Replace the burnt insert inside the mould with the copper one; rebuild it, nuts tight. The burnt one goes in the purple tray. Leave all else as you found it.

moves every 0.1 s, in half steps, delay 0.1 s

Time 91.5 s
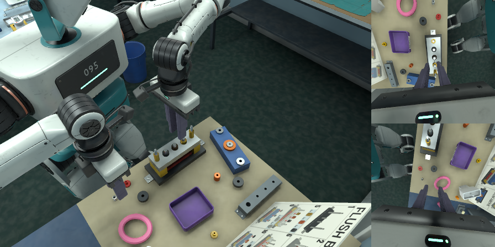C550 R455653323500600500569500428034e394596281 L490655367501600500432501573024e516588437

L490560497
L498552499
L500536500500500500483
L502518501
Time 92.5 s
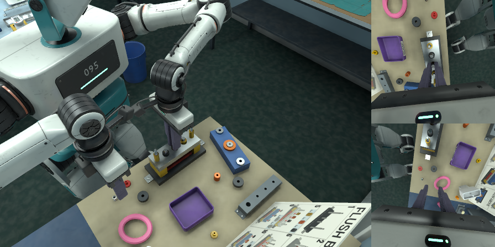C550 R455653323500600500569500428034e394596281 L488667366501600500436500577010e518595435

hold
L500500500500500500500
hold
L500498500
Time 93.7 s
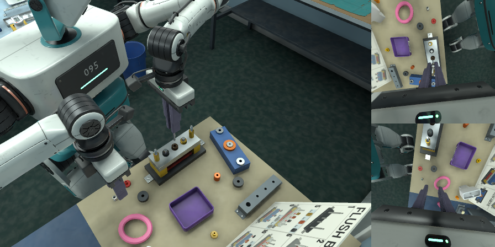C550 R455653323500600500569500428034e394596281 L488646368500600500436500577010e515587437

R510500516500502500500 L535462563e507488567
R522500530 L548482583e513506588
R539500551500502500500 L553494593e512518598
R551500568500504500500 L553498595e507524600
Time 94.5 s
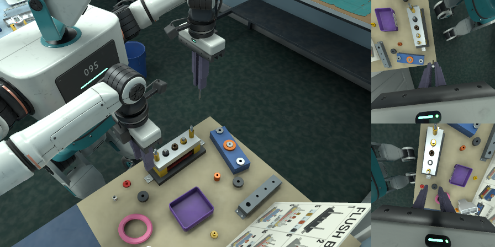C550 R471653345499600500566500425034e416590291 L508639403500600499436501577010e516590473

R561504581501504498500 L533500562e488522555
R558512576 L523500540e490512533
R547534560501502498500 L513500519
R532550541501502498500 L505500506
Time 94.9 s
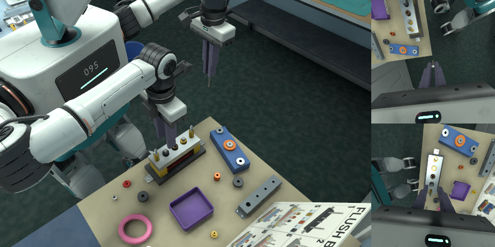C550 R484655362499600500564500424034e433588305 L515639415500600500436500577010e514595486

R517548520
R506538508
R502522501
hold
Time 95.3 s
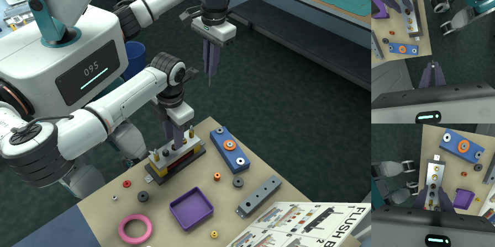C550 R487664367500600500564500423034e439592309 L515639415500600500436500577010e513595486

hold
hold
hold
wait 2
R500510500
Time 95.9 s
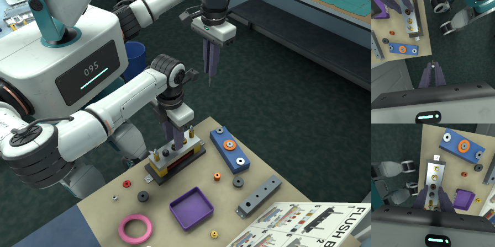C550 R487664366500600500564500423034e439593309 L515639415500600500436500577010e513595486

R500520500
R500526500
R500526500
R500516500
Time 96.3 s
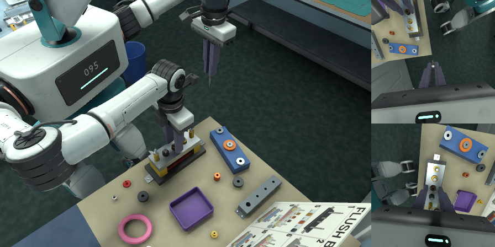C550 R487669366500600500564500423034e440595309 L515639415500600500436500577010e513595486

hold
hold
R500500500500500500478
hold
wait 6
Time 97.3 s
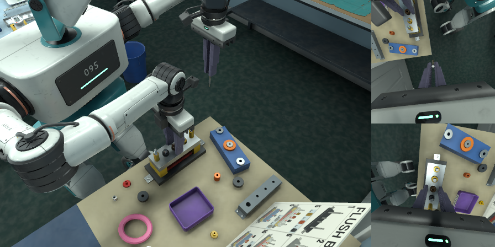C550 R487670366500600500564500423034e440596309 L515639415500600500436500577010e513595486

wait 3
R500500500500500500490
hold
hold
R500480500
R500458500
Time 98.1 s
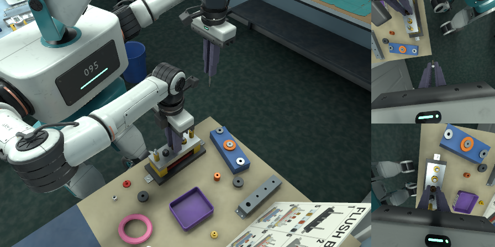C550 R487670366500600500564500423019e440596309 L515639415500600500436500577010e513595486

R501440498
R502432494
R506430479500502500500
R512438460500504500500
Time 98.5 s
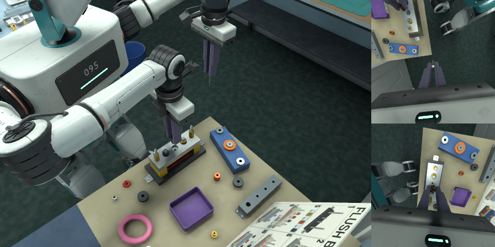C550 R488656365500600500564500423019e438591309 L515639415500600500436500577010e513595486

R520460435500506500500
R525484416500508500500
R529514404500510500500
R527536404500510500500e482522470
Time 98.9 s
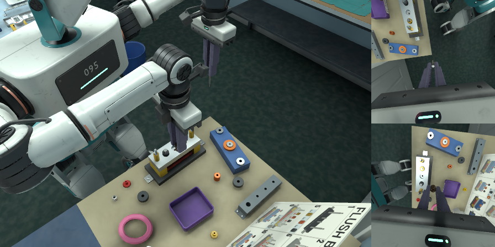C550 R493650347500600500559500419019e432590303 L515639415500600500436500577010e513595486

R527556410500510500500
R525566418498510499500
R521576429498510499500
R517574444498508499500
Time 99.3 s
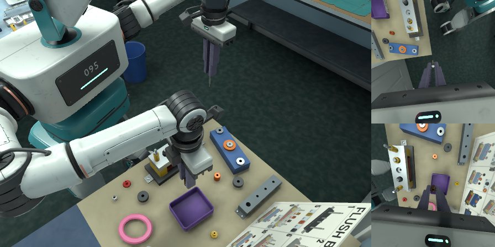C550 R498662331500600501553501415019e431596299 L515639415500600500436500577010e513596486

R510562467498506499500
R504544487499506498500
R501522496
R500506500500500500500
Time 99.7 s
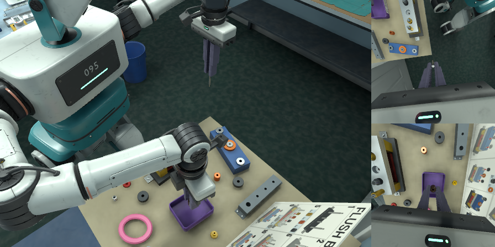C550 R500674325500600500549500413019e430603296 L515639415500600500436500577010e513596486

hold
hold
R496512499
R495526494
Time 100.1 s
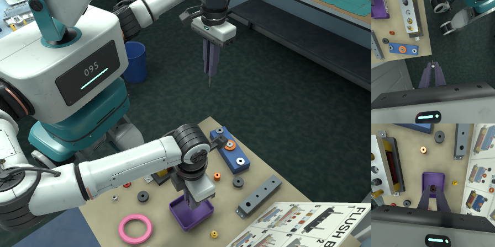C550 R500675325500600500549500413019e430603296 L515639415500600500436500577010e513596486

R495534494
R499534498
R500530500
R500522500500500500511
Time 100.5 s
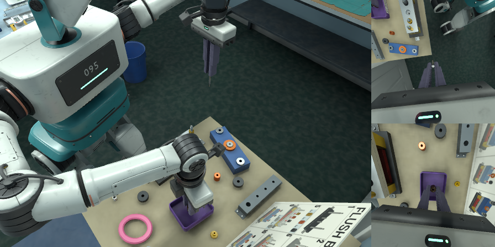C550 R499683324500600500549500413019e430607295 L515639415500600500436500577010e513596486

R500510500
hold
hold
hold
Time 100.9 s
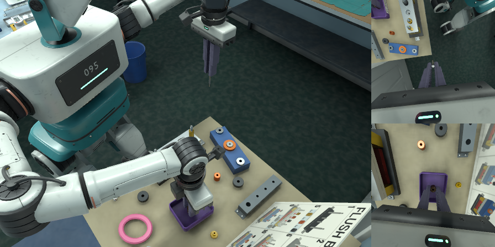C550 R499684324500600500549500413025e430608295 L515639415500600500436500577010e513596486

hold
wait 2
R500482500
R501462502
R509446511500502500500
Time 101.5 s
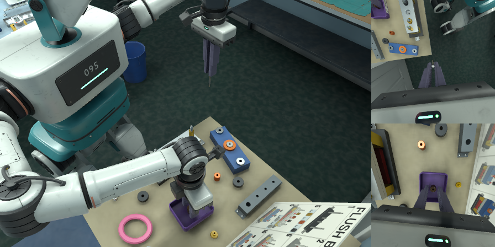C550 R499683324500600500549500413030e430607295 L515639415500600500436500577010e513596486

R520442525500504500504
R537458549500508500500
R553480568500510500500
R562494579500512500500e561494575
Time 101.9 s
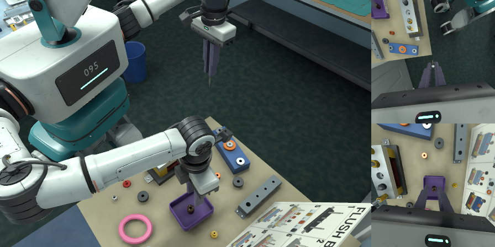C550 R505671332500600500546500411030e438602304 L515639415500600500436500577010e513595486

R562502579500512500500
R553518568501512498500
R539534549501512498500
R524538526499508498500
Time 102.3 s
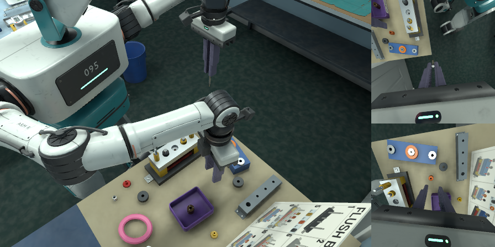C550 R517674347499600500537500407034e449604319 L515639415500600500436500577010e513596486

R511536512499506498500
R503522503
hold
hold
